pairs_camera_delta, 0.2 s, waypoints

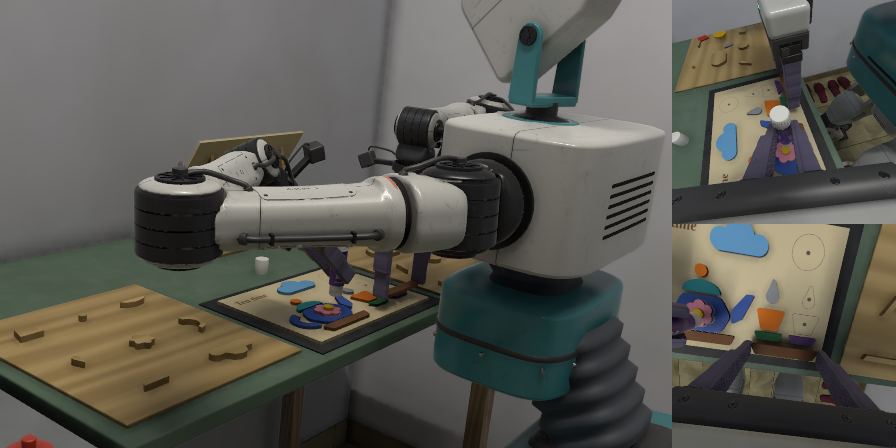R 106 97 1365, -9 96 25, 61 -15 78, 103. L 4 72 1274, 46 58 68, 70 24 -67, 23. Camera 469, 9 -96 -25

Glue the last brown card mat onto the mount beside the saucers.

R: position x=+0 y=+2 z=+2 rotation rx=+0.0 ry=-0.1 rz=+0.0 grip=-6 | L: grip=-23
